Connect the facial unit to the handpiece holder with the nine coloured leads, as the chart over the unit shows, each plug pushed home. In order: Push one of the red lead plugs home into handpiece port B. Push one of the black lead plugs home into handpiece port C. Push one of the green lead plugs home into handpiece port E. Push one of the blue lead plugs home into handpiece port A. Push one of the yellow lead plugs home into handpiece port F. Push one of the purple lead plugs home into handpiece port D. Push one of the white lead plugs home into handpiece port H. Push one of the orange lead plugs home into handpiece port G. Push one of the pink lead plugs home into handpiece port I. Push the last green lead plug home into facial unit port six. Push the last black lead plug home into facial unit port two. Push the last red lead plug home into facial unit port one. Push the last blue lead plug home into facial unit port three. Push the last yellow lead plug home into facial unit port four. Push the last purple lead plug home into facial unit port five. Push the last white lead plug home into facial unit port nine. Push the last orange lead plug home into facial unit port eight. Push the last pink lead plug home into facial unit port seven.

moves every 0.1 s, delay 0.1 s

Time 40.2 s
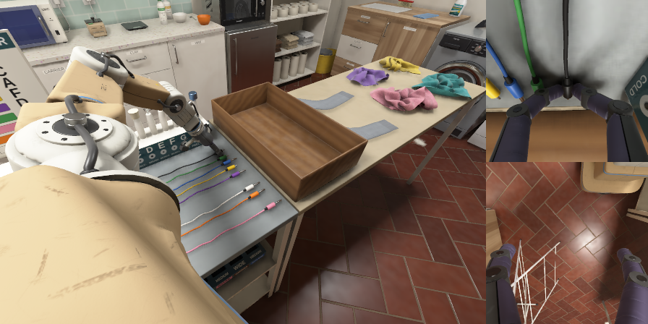C544 R624583208500600500443500582126t500426646i500574647e594488166 L476642418537589527442500582007t500513645i500490646e430545358 E555544

L500500497t500480490
L499492497499498500500i500527485
L499483497500496500500
L497473496500490500500t500483492i500524488
L494468492500485500500t500489495i500515493
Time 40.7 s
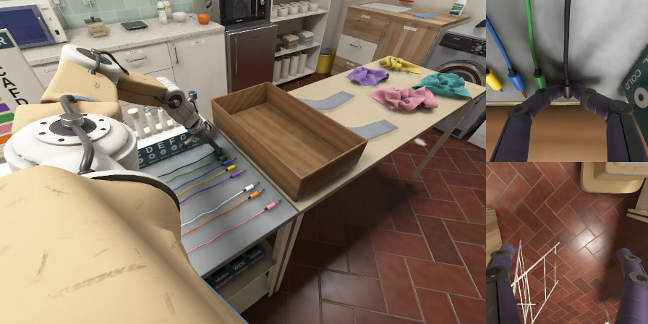C544 R624583208500600500443500582126t500426646i500574647e593488165 L475636416535589529436500576007t500512645i500490645e426543355 E555544

L491468489500482500500t500491496i500513494
L487469487500481500500t500488495i500517492
L483473486500482500500t500486494i500520490
L481476484500482500500t500484493i500523489e481500484
L479481482499482500500t500482492i500525487e483503484
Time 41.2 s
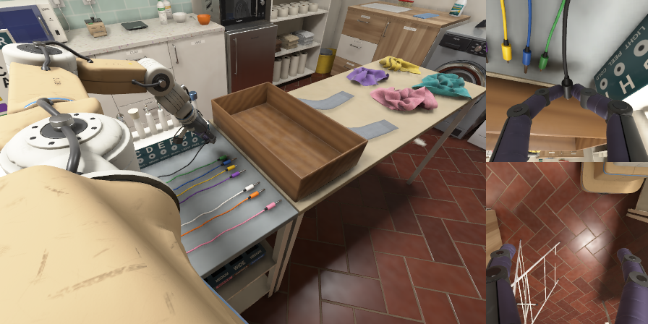C544 R624583208500600500443500582126t500426646i500574647e593488166 L467621410523589540413500550007t500512645i500489646e413539347 E555544

L477484481499482500500t500481490i500528484
L476487480499482500500
L474490479500482500500
L474493480500482500500
L474495481499482501500
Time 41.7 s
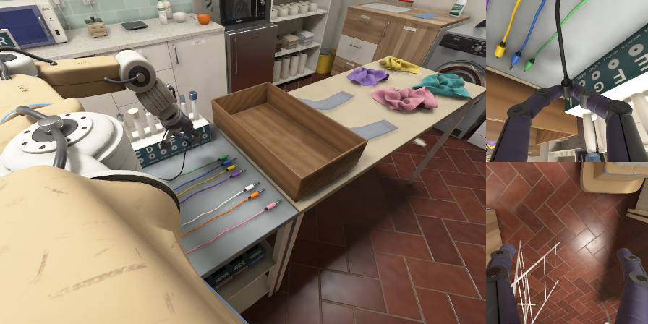C544 R624583208500600500443500582126t500426646i500574647e594488166 L454615400509589545402501518006t500512645i500489646e405539338 E555544

L472498480499481501500
L472501480500481500500e491502488
L473503482500482500500e493499491
L474505483500482500500e496491494
L473508484500482500500
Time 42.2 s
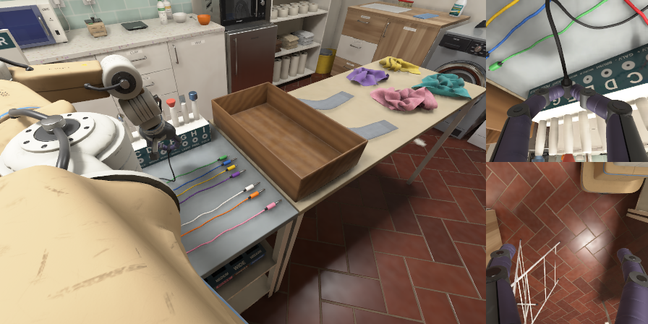C544 R624583208500600500443500582126t500426646i500574647e594488166 L438616391492589545402500482006t500512645i500489646e401538332 E555544

R500499499 L473511485499482500500t500483492i500526486
L474513488499482501500t500485493i500524488
L475516491500482501500t500491496i500515493
L476520495500484500500t500493497i500512495
L476523499500486500500t500491496i500514494
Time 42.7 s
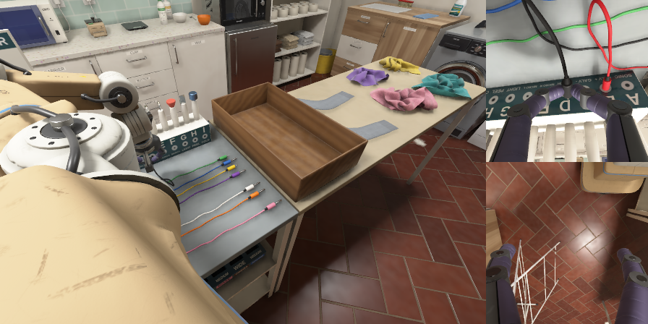C544 R624583208500600500443500582126t500426646i500574647e594488166 L424626385478589539413500451007t500513645i500489646e400537331 E555544

L481521505500491500500t500488495i500517492
L487515508t500486494i500520491e502506503
L492507506t500484493i500523489
Lt500482491i500525486
Lt500488495i500518492
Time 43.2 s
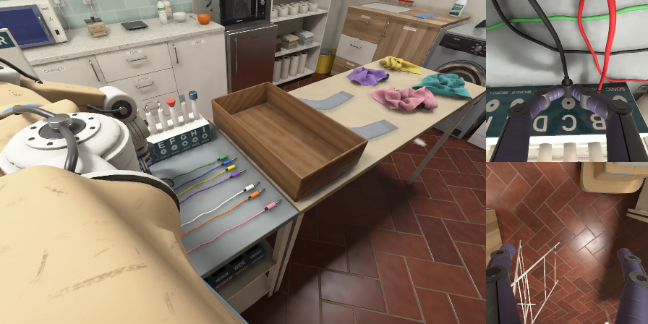C544 R624583208500600500443500582126t500426646i500574647e594488166 L417633388474589537417500444007t500512645i500489646e401539333 E555544

Lt500492497i500512495
Lt500490496i500515494
L497499502t500488494i500518491
L495499505501501500500t500487494
L496498505t500486494i500519491
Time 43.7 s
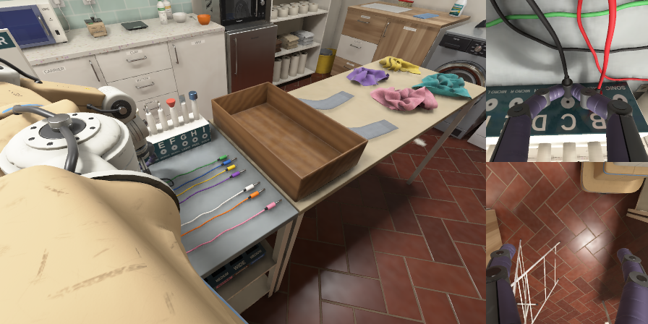C544 R624583208500600500443500582126t500426646i500574647e594488166 L416633390475589538417500444007t500512645i500489646e401539332 E555544

L497498503500500500500
L497498503
L497498503
L497498503
L497498503
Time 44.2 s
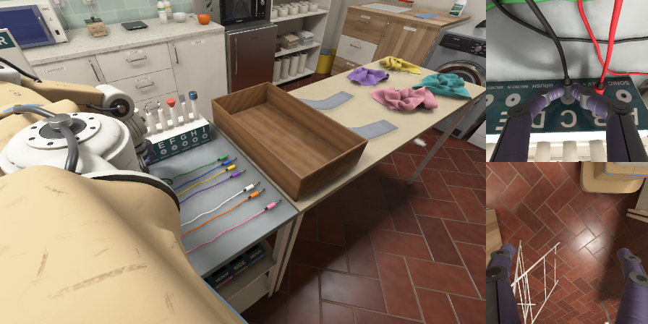C544 R624583208500600500443500582126t500426646i500574647e594488166 L415633392475589538417500444007t500512645i500489646e401539333 E555544

L497498503t500485493i500521489
L497499503t500482491i500525486
L497499503t500480489i500529483
Lt500477487i500533480
Lt500475486i500536477
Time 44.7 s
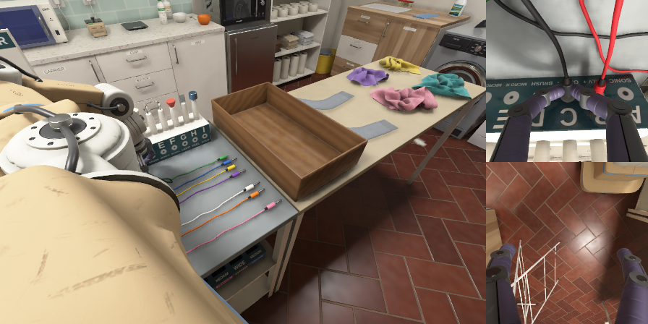C544 R624583208500600500443500582126t500426646i500574647e594488166 L414633393475589538417500444006t500512645i500490646e401539333 E555544

Lt500473484i500539473
Lt500479489i500531482
L499499500t500493497i500511495
Lt500501500i500499500
Lt500503500i500497500
Lt500505500i500495500
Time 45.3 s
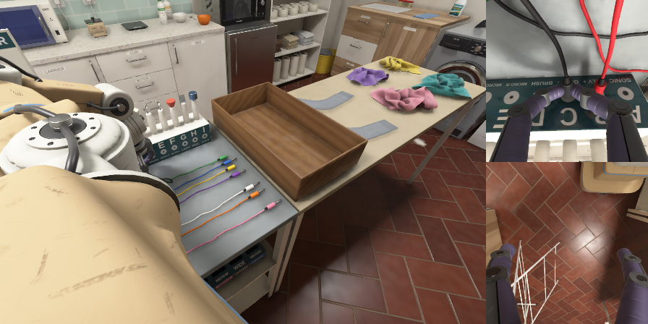C544 R624583208500600500443500582126t500426646i500574647e594488166 L414633393475589538417500444009t500513645i500488646e401539333 E555544

hold
Lt500502500i500496500
Lt500501500i500497500
Lt500501501
L500498498t500502501i500498501
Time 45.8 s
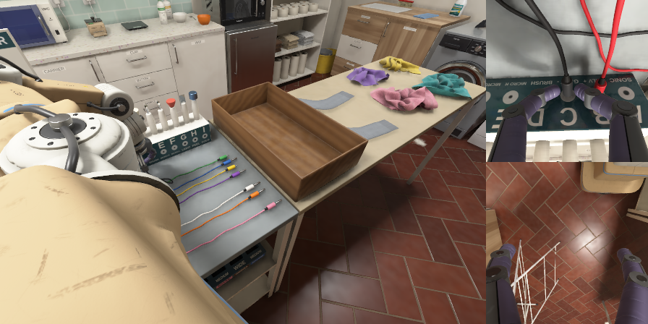C544 R624583208500600500443500582126t500426646i500574647e594488166 L414633393475589538417500444019t500518646i500482646e402539333 E555544

L500499498
L500501497
L500503497
L500502498
hold
hold
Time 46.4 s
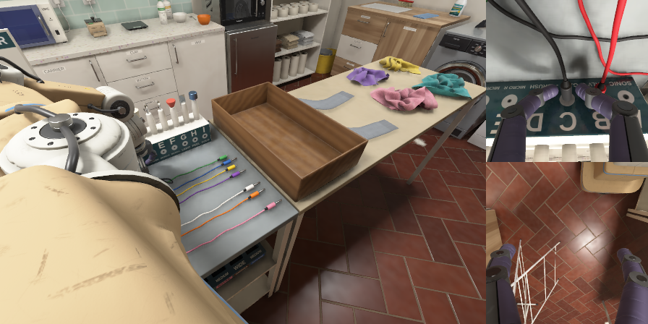C544 R624583208500600500443500582126t500426646i500574647e594488166 L414635393475589538417500444022t500519646i500481647e402539334 E555544

Lt500495500i500505500
hold
L500498499500499500500t500495500i500506500
Lt500495500i500506500
Lt500493497i500511495
Lt500484492i500524487
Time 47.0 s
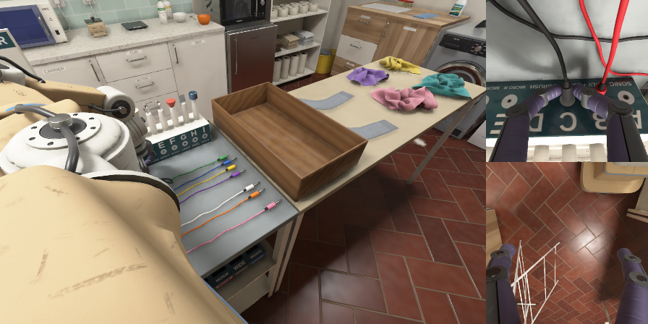C544 R624583208500600500443500582126t500426646i500574647e594488166 L414635393474589538417500444011t500514647i500486647e402539334 E555544

Lt500479489i500530482
L498499501t500481490i500527485
L496499504t500480490i500528485
L494498507i500529484
L493499508t500479489i500530483
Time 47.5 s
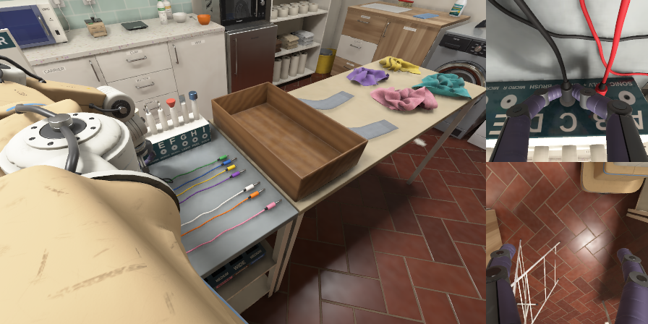C544 R624583208500600500443500582126t500426646i500574647e594488166 L413635394475589537417500444008t500512645i500488646e402539335 E555544

L493499508
Li500531483
L498498502
L500497499
L500497498
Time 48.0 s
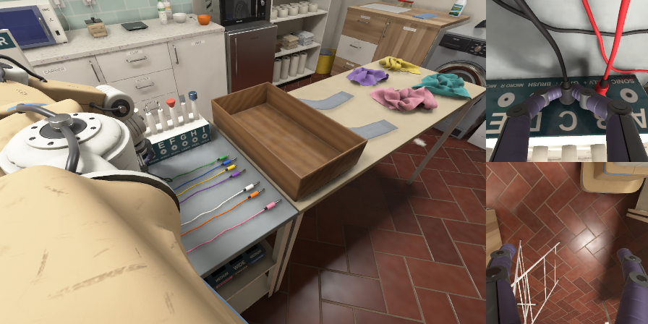C544 R624583208500600500443500582126t500426646i500574647e594488166 L413635395475589537417500444007t500512645i500488646e402539335 E555544

L501497497
hold
hold
L500497498t500484493i500524488
Lt500494498i500509497
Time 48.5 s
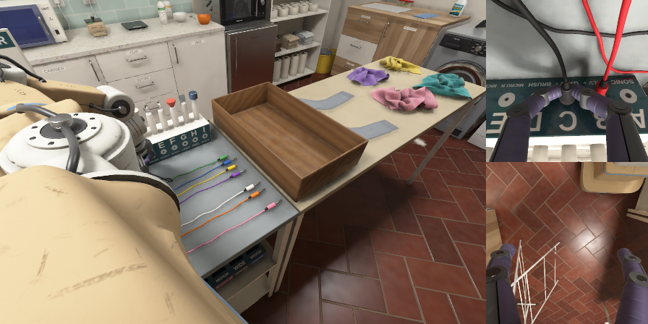C544 R625583208500600500443500582126t500426646i500574647e594488166 L413635394474589538417500444009t500513646i500488646e402539334 E555544

Lt500501500i500499500
Lt500503500i500497500
Lt500503499i500497499
hold
L500496499t500504500i500496500
L502486499t500504501i500496501e498500496
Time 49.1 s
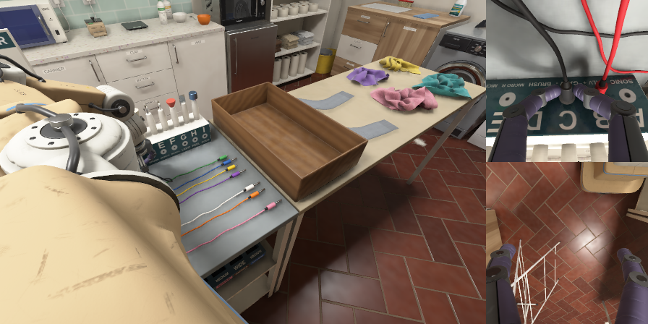C544 R624583208500600500443500582126t500426646i500574647e594488166 L413634394474589538417500444017t500517645i500484646e402539334 E555544

L505476498500502500500i500496501e495498493
L511476497500509500500t500502500e494497491
L517481497500515500500
L522486500500518500500t500501500
L525490502500518500500
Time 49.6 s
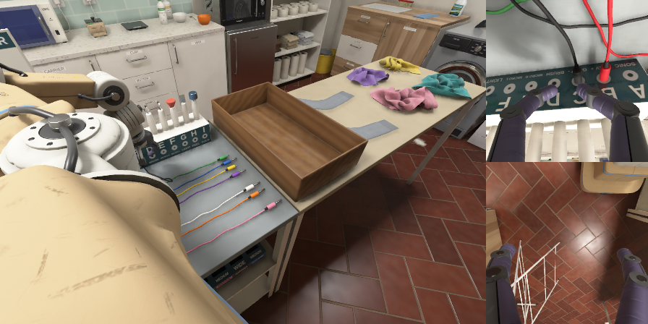C544 R624583208500600500443500582126t500426646i500574647e594488166 L421624394482589542408500461024t500520646i500480647e399537330 E555544

L526494503500518500500
L525495503500518500500
L525496504500518500500
L526497504500518499500
L526498505500518499500
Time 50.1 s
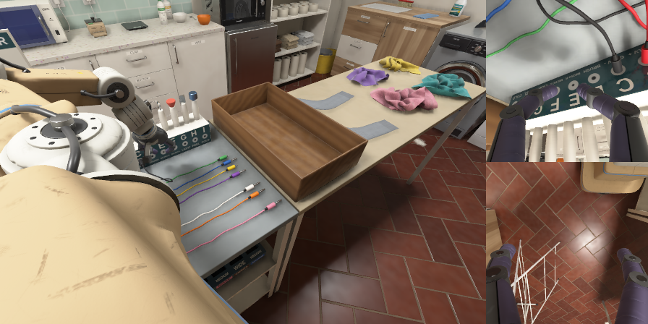C544 R624583208500600500443500582126t500426646i500574647e594488166 L436622397497589545400500495024t500521646i500480647e400537332 E555544

L525499505500518500500
L525499505501518500500e504505508
L526499506501518499500
L526500506500519499500
L524500506500518500500
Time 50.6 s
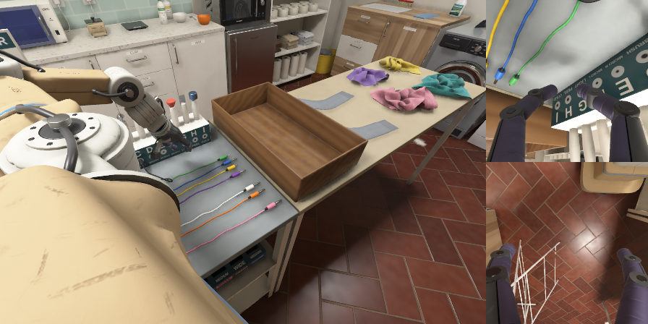C544 R624583208500600500443500582126t500426646i500574647e594488166 L450623400513589543404500529024t500521646i500480647e404538336 E555544

L525500507500518500500
L526501507500518500500
L525502507500518499500
L524502507500518499500
L524503507500518500500
